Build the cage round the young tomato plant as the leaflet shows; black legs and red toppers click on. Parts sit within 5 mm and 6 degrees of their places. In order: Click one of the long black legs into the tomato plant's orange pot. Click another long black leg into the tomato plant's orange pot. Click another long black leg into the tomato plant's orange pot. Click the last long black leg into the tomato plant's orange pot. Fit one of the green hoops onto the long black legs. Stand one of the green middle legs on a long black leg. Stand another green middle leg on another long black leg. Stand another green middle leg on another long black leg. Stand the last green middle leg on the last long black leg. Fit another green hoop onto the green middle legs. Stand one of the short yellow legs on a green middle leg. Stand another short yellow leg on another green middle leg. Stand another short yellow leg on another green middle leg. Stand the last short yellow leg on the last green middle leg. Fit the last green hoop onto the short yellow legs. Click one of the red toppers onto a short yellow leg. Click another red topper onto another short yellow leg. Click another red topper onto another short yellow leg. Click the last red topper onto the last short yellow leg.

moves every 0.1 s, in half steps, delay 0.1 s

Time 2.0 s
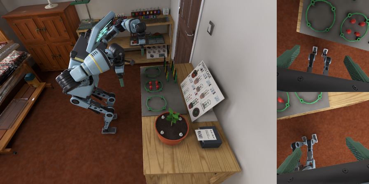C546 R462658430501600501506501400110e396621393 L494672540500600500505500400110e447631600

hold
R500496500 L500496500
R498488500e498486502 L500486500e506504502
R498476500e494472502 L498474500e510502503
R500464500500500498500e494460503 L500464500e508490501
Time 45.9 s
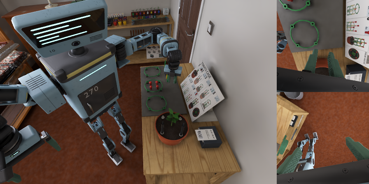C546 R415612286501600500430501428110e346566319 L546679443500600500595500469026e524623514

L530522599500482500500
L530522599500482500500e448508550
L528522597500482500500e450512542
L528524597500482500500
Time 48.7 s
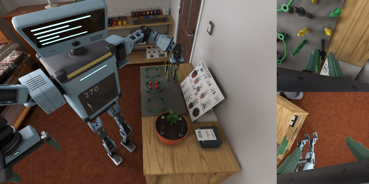C546 R415612286501600500430501428110e346566319 L570714518500600500600500510026e501628536

hold
L500500500500500500474
hold
hold
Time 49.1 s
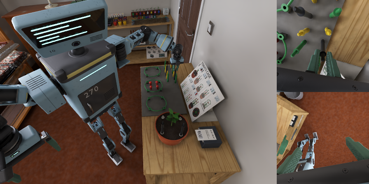C546 R415612285501600500430501428110e346566319 L570714518500600500600500510010e501628536

hold
L500496500
L500478500
L504458498
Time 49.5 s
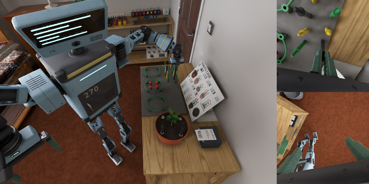C546 R415612285501600500430501428110e346566319 L570713518500600501600500510007e501628536

L525446490
L548446478
L558460453
L552476428
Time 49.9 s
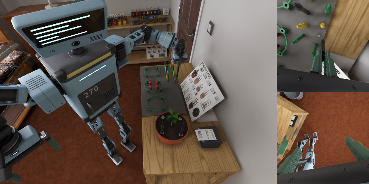C546 R415612286501600500430501428110e346566319 L576702515500600500600500510007e503627534

L530482408
L504478398
L489476395
L484478396
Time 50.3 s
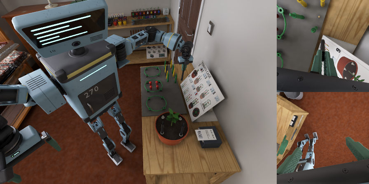C546 R415612285501600500430501428110e346566319 L581697494500600501600500510007e512626527

L482478396
L478478396
L476478398
L476478398
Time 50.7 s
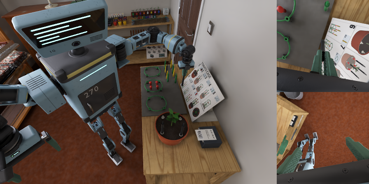C546 R415612285501600500430501428110e346566319 L576692471500600501600500510007e517625522

L476476398
L474476398e536488455
L476476398
L478474396
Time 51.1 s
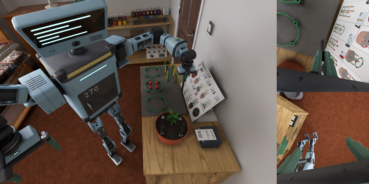C546 R415612286501600500430501428110e346566319 L570687449500600501600500510007e525624513

L474480398500500500500
L474478398
L476476398
L476476398e530482422
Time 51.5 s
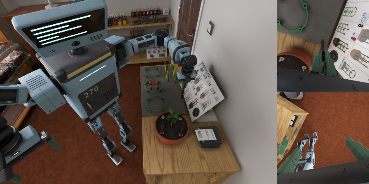C546 R415612285501600500430501428110e346566319 L564682427500600501600499510007e532621499

L476478398e527480418
L476478398e521482415
L478478400
L478482406
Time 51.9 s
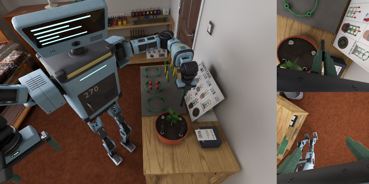C546 R415612285501600500430501428110e346566319 L559677404500600501600499510007e538618481

L480494420
L485500435
L489512457
L494520477
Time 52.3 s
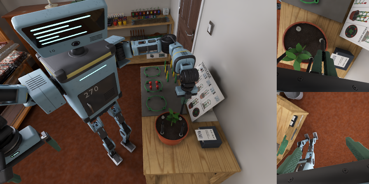C546 R415612285501600500430501428110e346566319 L554676388500600501600500510007e539616465

L499514492
hold
hold
L500500500
hold
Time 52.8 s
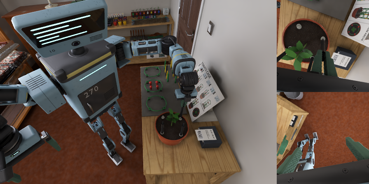C546 R415612285501600500430501428110e346566319 L554678386500600500600500510007e539617462

L502504500
L502506500
L502508502
L500508502
L500508500
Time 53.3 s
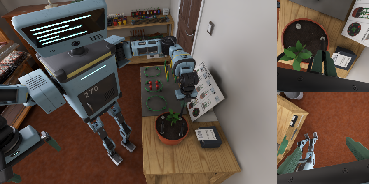C546 R415612285501600500430501428110e346566319 L554680386500600500600500510007e539618462

L500508500
L500508500
L500508500
L500508500
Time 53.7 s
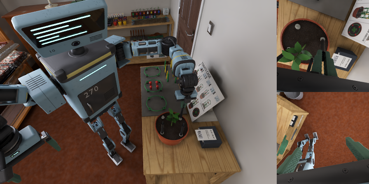C546 R415612285501600500430501428110e346566319 L554681386500600500600500510007e539619462

L500510500
L500510500
L500508500
L500508500
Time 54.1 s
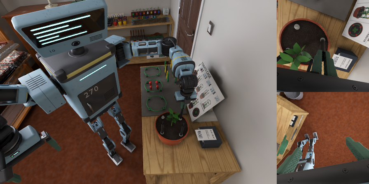C546 R415612285501600500430501428110e346566319 L554683386500600500600500510007e540620462

L500510500
L500510500
L500508500
L500508500
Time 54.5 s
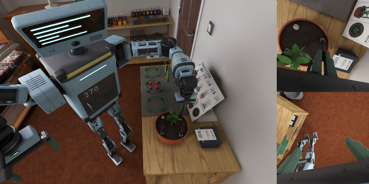C546 R415612285501600500430501428110e346566319 L554685386500600500600500510007e540620462

L502510500
L502510500
L500512500
L500516500
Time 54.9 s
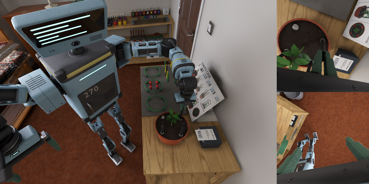C546 R415612286501600500430501428110e346566319 L554687386500600500600500510007e540621461

L500522500
L502526500
L502530502
L502534504
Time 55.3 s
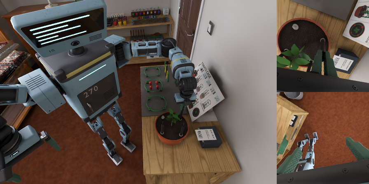C546 R415612286501600500430501428110e346566319 L554687386501600500600499510007e539621461

R504500498 L502498500
L502496500502500500500
hold
hold
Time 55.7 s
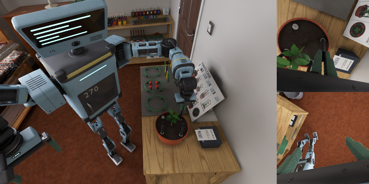C546 R416612285501600500430501428110e346566319 L554687386500600500600500510007e540622462

hold
hold
L502492502
L500490502
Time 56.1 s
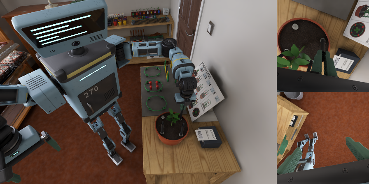C546 R415612285501600500430501428110e346566319 L554687386500600500600500510007e540622462

hold
L500490500502500498500
hold
hold
L498498500500500500500
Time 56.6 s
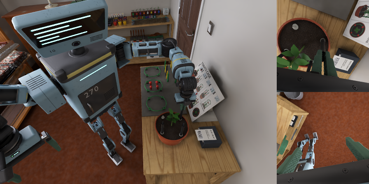C546 R415612285501600500430501428110e346566319 L554687386500600499600500510007e540621462

hold
R500502500
hold
R498496502 L500500500
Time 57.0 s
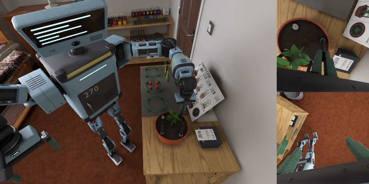C546 R415612286501600500430501428110e346566319 L554687386500600499600500510007e540622462

hold
hold
R500502498
R500498500
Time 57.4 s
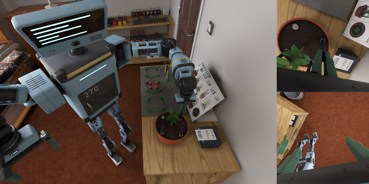C546 R415611286501600500430501428110e346565319 L554687386500600499600500510007e540622462

hold
R498498500498500498500
hold
R500500500500500500500 L500500500500500500515
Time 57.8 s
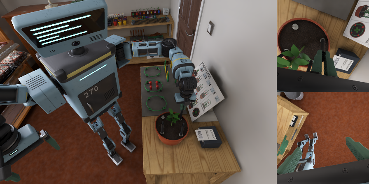C546 R415611286502600499430501428110e346565319 L554687386500600499600500510007e540622462

L500496500
L500494500502500498500
L500494500
hold
